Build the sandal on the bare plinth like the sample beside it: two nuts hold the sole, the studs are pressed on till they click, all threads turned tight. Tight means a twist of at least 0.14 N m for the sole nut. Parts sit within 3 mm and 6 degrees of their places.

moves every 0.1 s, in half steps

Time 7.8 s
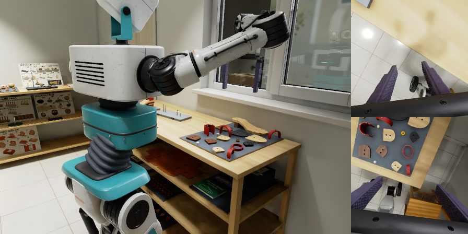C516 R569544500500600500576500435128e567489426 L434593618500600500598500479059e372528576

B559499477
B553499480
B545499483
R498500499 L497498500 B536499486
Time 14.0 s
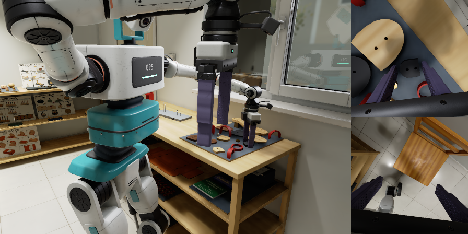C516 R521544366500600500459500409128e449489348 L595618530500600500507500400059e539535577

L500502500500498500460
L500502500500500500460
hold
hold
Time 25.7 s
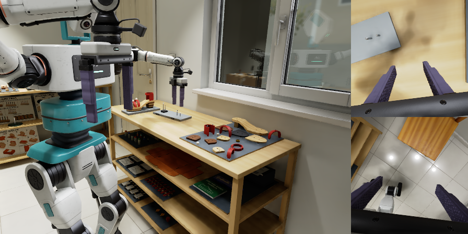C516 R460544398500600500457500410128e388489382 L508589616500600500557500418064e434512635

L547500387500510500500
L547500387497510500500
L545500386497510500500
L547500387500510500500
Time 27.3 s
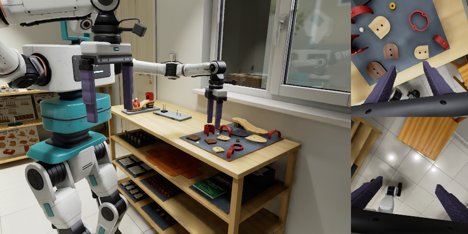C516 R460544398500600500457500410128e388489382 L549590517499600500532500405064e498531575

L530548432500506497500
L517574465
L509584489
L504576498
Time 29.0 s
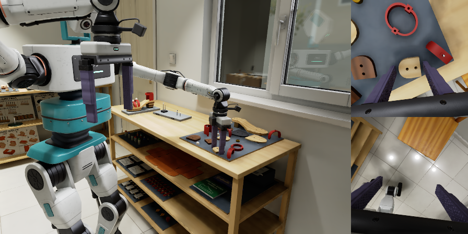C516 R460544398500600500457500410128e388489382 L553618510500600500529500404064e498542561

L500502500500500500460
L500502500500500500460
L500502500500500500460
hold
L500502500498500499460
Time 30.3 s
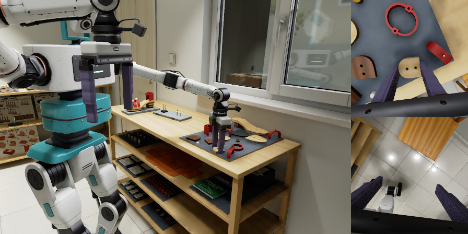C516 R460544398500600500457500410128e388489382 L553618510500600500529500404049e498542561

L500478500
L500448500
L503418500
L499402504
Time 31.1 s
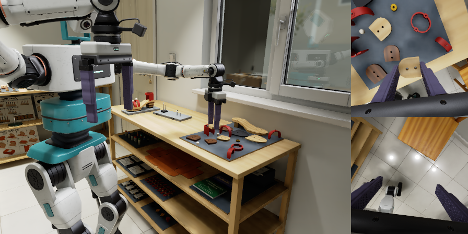C516 R460544398500600500457500410128e388489382 L547592524501600500533500406049e498532577

L453500613500490503500
L452502615500490503500
L452502615500490503500
L452502615500490503500
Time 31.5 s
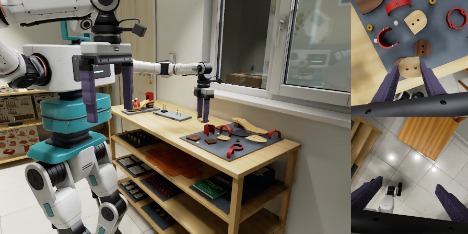C516 R460544398500600500457500410128e388489382 L537592549501600500540500408049e487531602

L452502615500490503500
L452502615499490502500
L452502615499492502500
L452500615502492501500
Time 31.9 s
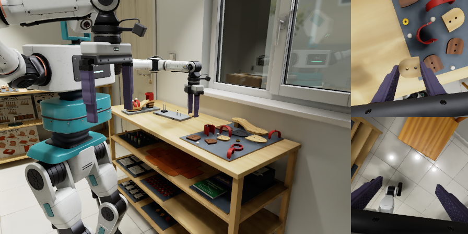C516 R460544398500600500457500410128e388489382 L526592574501600499546499411049e470526621

L453500613502490501500
L453500613502490501500
L453500613500490503500
L453500613499490502500
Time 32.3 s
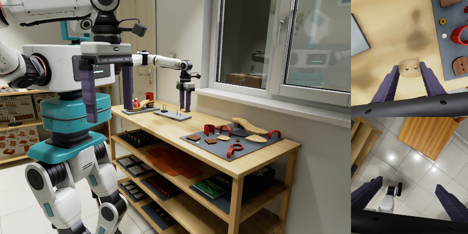C516 R460544398500600500457500410128e388489382 L517592595500600500552500415049e451518631

L453500613500490500500e419466523
L452500612502492501500e424474517
L453500613502492501500e430480512
L453500613500490500500
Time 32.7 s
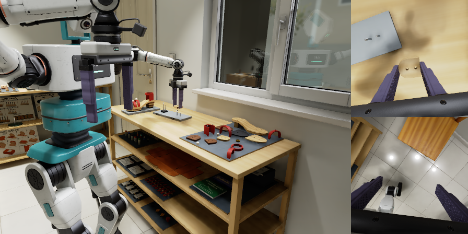C516 R460544398500600500457500410128e388489382 L505592623500600500559500419049e434511635

L453500613500490500500
L453500613502490501500
L453500613503490500500
L453500613503490500500e467498500
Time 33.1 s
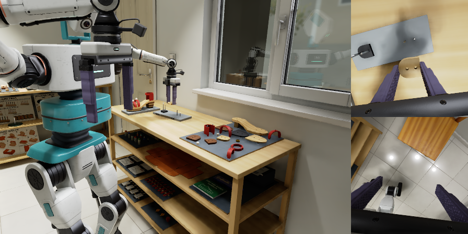C516 R460544398500600500457500410128e388489381 L495592648500600500565500424049e424508636

L453498613502490501500e479508501
L456498610502492501500
L459500599500492500500
L464502586503492500500
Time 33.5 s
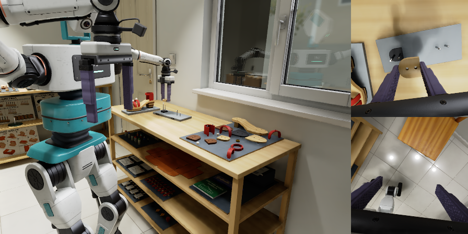C516 R460544398500600500457500410128e388489381 L485592671500600499569499428049e421509636

L476508564503494500500
L483514545
L492520524
L497520508
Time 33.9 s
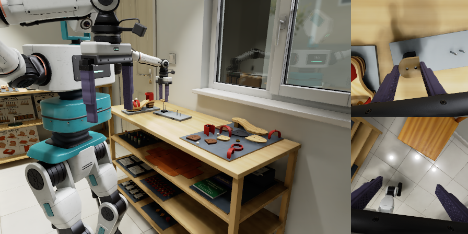C516 R460544398500600500457500410128e388489381 L482596679500600500571500429049e422511636

L500512500
hold
hold
hold
L500504500500496500500
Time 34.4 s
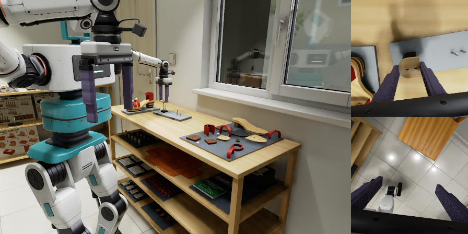C516 R460544398500600500457500410128e388489381 L482597679500600500571500429049e422511636

L498510499
L498516499500498500500
L500518500
L500526500
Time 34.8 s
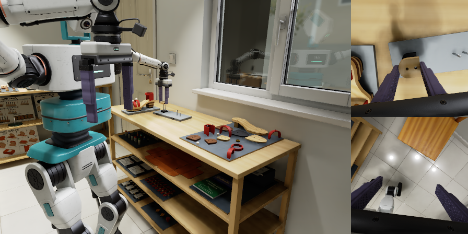C516 R460544398500600500457500410128e388489381 L482600679500600500572500431049e423512636

L500536500e506518502
L501540498e510520503
L500538500e509518502
L500536500
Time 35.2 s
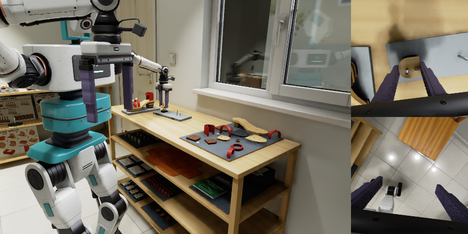C516 R460544398500600500457500410128e388489382 L482607679500600500572500431049e425516637

L500532500
L500524500
L500516500
L500508500
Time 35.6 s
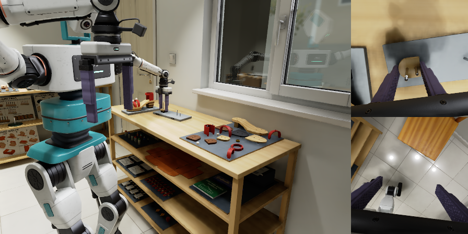C516 R460544398500600500457500410128e388489382 L482613679500600500572500431049e426518637

hold
hold
L500502500
L500500500500500500510
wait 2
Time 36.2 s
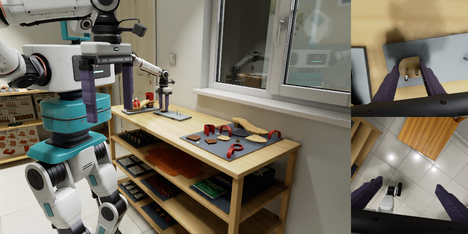C516 R460544398500600500457500410128e388489382 L482613679500600500572500431049e426518637

hold
hold
hold
L500496500
L500474500
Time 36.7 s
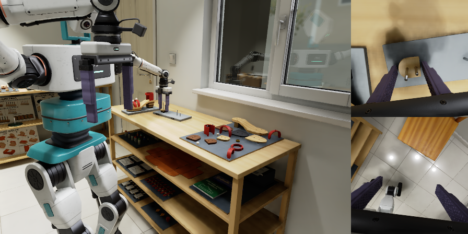C516 R460544398500600500457500410128e388489382 L482612679500600500572500431059e426517637

L500448500
L500422500
L502408494500502500507
L516416467500514500500e480474497
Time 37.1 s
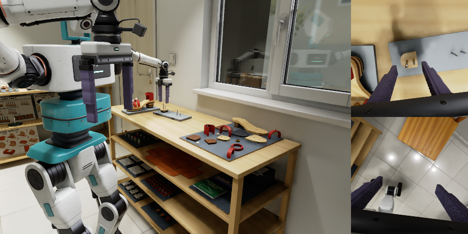C516 R460544398500600500457500410128e388489382 L482595677500600501571500429059e422511636

L530436435499526502500e487482497
L542466409499538502500
L549490397499544502500
L553500389497546500500
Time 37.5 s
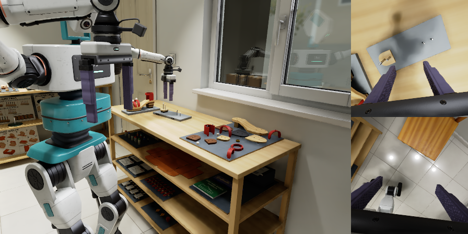C516 R460544398500600500457500410128e388489382 L492589657500600501547501412066e421508635

L553502389498548499500
L551502391498548499500e532512502
L553500389497546500500e542520502
L553500389497546500500
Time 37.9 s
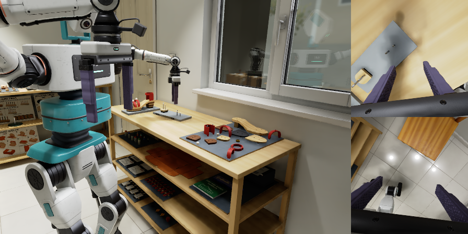C516 R460544398500600500457500410128e388489381 L504589633500600500513500401066e428510636

L553500389500548500500
L550502389500548500500
L551502391498546499500
L551500391497546500500
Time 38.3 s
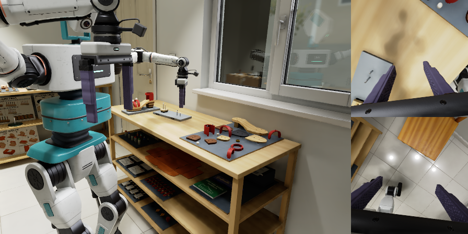C516 R460544398500600500457500410128e388489381 L515589609500600500478500403066e442514634

L551500391500546500500
L551500391500546500500
L551500391498546499500
L551500391498546499500
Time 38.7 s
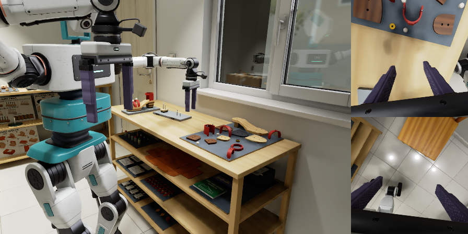C516 R460544398500600500457500410128e388489381 L526589585500600500445500416066e461521627

L551500391500546500500
L551500391500546500500
L551500391500546500500e577522426
L551500391498548499500
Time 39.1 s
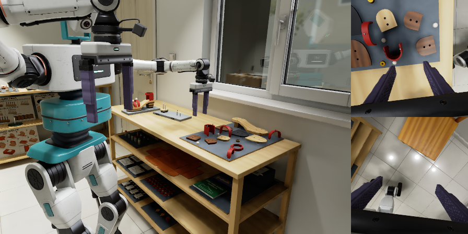C516 R460544398500600500457500410128e388489381 L538589561499600500419500441066e479529612

L551500391498548499500
L549510397501544498500
L546520404500540497500
L531548433498528499500
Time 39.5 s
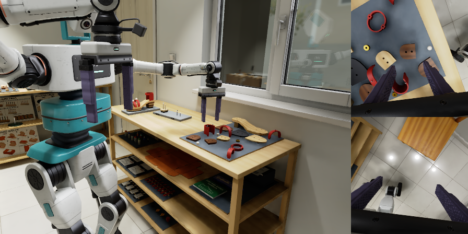C516 R460544398500600500457500410128e388489382 L548592540499600500405499470066e493532592

L517574468500514497500
L507584490500504497500
L503574500
L499556502
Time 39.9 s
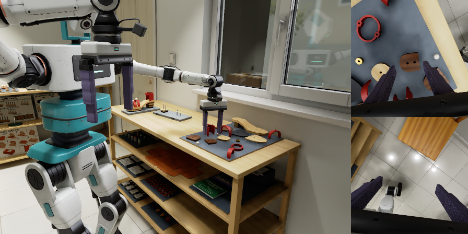C516 R460544398500600500457500410128e388489382 L549608537500600500404500473066e494538587

L499540502
L500520500
L500506500
hold
hold
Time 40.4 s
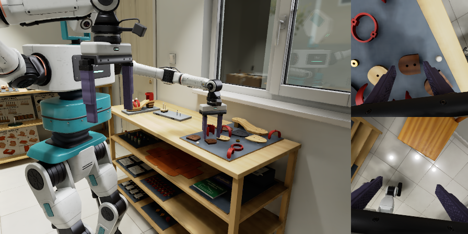C516 R460544398500600500457500410128e388489381 L549612537500600500404500473066e493540587

L502514501
L503528500
L501532498500502500500
L500524500
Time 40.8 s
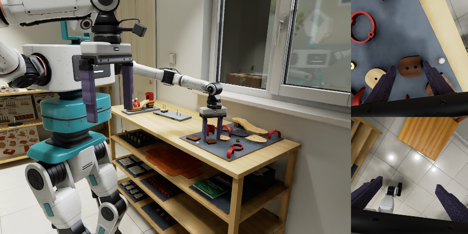C516 R460544398500600500457500410128e388489381 L550617537500600500404500473066e493541586

L500514500500500500500
hold
hold
L500502500500500500460
L500502500500500500460
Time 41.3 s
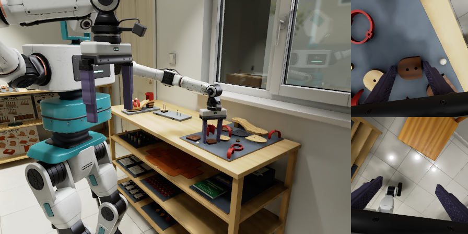C516 R460544398500600500457500410128e388489381 L549618537500600500404500473066e493542586

L500502500500500500460
L500502500500500500460
L500502500500500500490
L500502500500500500490
L500502500500500500490
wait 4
L500476500
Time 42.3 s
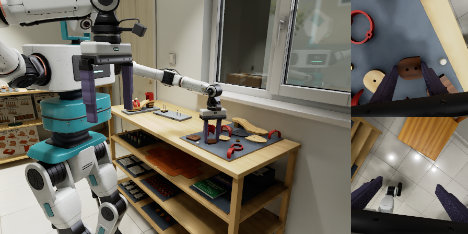C516 R460544398500600500457500410128e388489381 L550618537500600500404500474054e493542586

L500448500
L502416501
L498402506500498500500
L486408527500488500500
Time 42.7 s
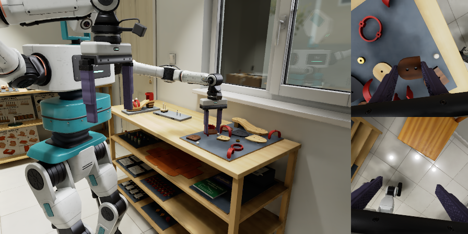C516 R460544398500600500457500410128e388489381 L549602538501600500404501473054e493536588

L473426555500476503500
L461458583500464503500
L451488603499456502500
L449500612500454500500
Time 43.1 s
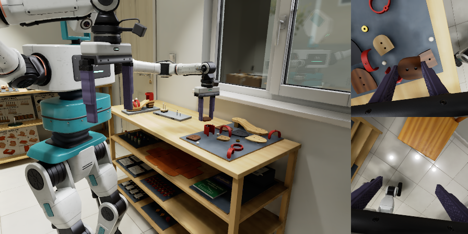C516 R460544398500600500457500410128e388489381 L543592551501600500411501454054e485531605

L448500614500454503500
L447500611500452503500
L447502611500452500500
L447500611500454500500
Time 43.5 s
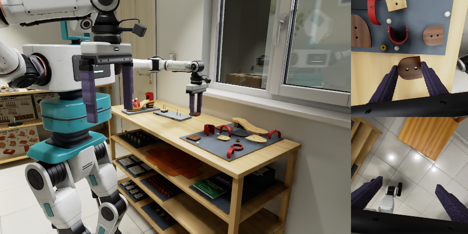C516 R460544398500600500457500410128e388489381 L530592579501600500437501423054e468525622

L447500611499454502500
L447500611500454503500
L447500611502454501500e422464533
L447500611500452500500
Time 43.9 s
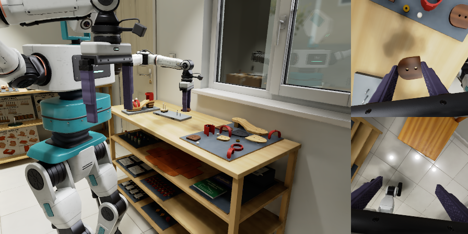C516 R460544398500600500457500410128e388489381 L518592603500600500467500405054e449516632

L450500611500452500500
L449500612502454501500
L447500611502454501500
L447500611500454500500e442484506
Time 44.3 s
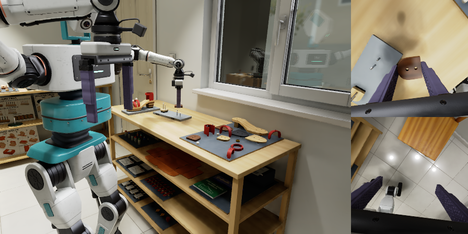C516 R460544398500600500457500410128e388489381 L507592627500600500503500400054e434509635

L449500612500454500500
L449500612500452500500
L447500611502452501500
L449500609502454501500
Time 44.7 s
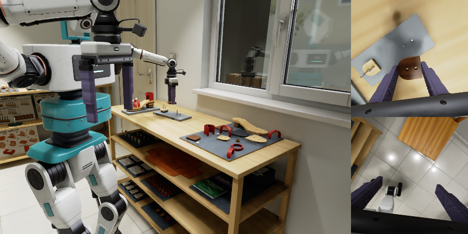C516 R460544398500600500457500410128e388489381 L495592652500600499538499408054e424507635

L450500608503456500500e482504501
L454500599503460500500e489510501
L460500585502464501500
L470506565502474501500
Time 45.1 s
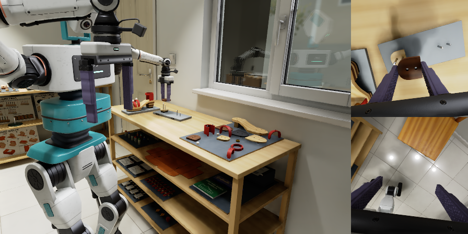C516 R460544398500600500457500410128e388489382 L485592673500600499565499424054e422508636

L481514544502482501500
L490520523503490500500
L497520508
L500512500500500500500
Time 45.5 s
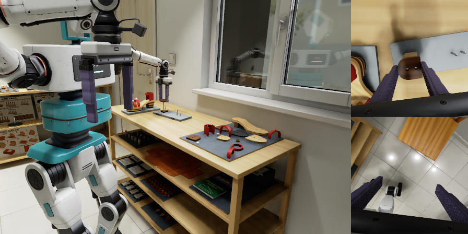C516 R460544398500600500457500410128e388489382 L482596679500600501571500430054e423510636

hold
hold
hold
L498506499
L498512499
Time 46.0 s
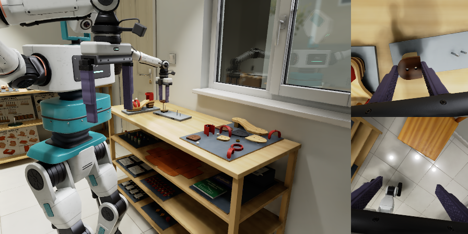C516 R460544398500600500457500410128e388489382 L482597679500600500571500430054e424510636

L501516498
L501522498
L500532500
L500540500
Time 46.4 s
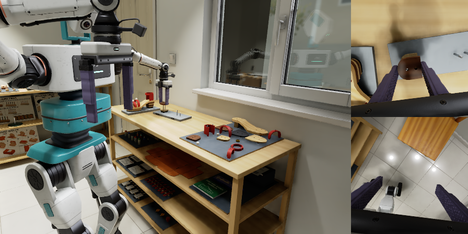C516 R460544398500600500457500410128e388489382 L482602679500600500571500430054e425511636

L500542500
L500538500
L500528500
L500520500
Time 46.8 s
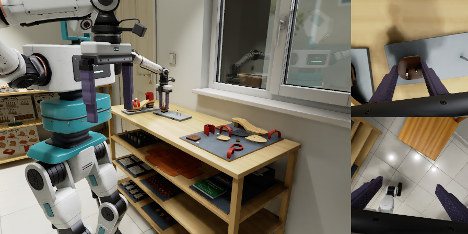C516 R460544398500600500457500410128e388489382 L482610679500600500571500430054e427514636

hold
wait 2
L500502500
L500500500500500500510
Le493504500
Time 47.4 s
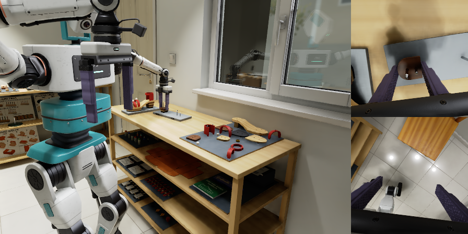C516 R460544398500600500457500410128e388489382 L482611679500600500571500430054e427514636

hold
hold
hold
hold
L500494500
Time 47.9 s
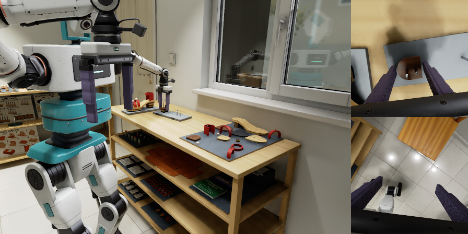C516 R460544398500600500457500410128e388489382 L482611679500600500571500430064e427515636

L500474500
L500448500500502500500
L501420496500506500500
L501406488500516500510
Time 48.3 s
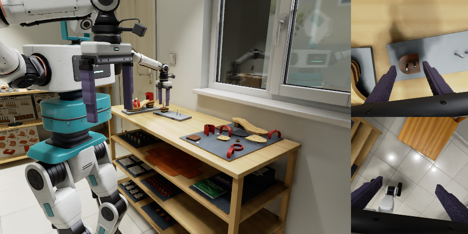C516 R460544398500600500457500410128e388489382 L482603679500600500570500429064e424511636

L504428472500540500500e472478496
L507460455500564500500e476488499
L510484447500574500500e480496500
L510496447500576500500e483500499
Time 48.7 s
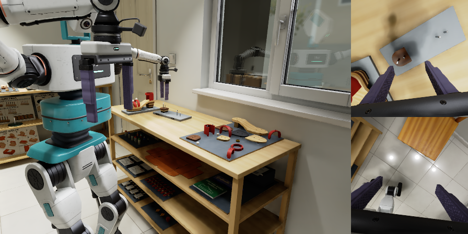C516 R460544398500600500457500410128e388489382 L484589670500600501535501406074e418507635

L510502447499578502500e488500499
L509504446499578502500e490502500
L509504446499576502500e490504500
L509504446497576500500
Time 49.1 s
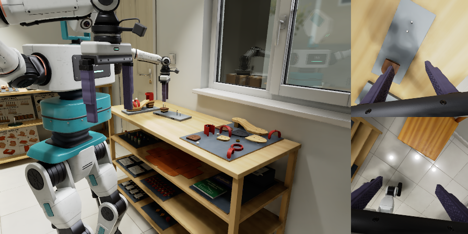C516 R460544398500600500457500410128e388489381 L486590659500600501477501403074e416507635

L510502447497576500500
L510502447500576500500
L509504446500576500500e497504500
L509504446499576502500e499510502
